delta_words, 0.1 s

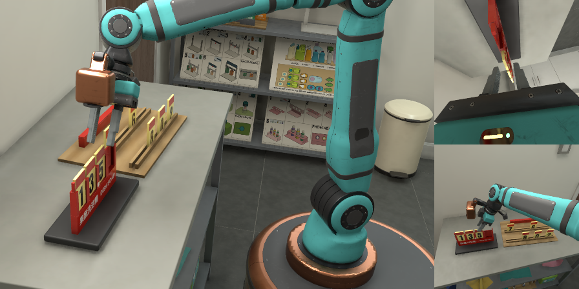R -192 517 988, -9 85 -51, 98 0 -19, 30. Camera 673, 4 46 89, 100 -8 0

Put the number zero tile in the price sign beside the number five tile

R right 14 up 19 away 50 cw 1
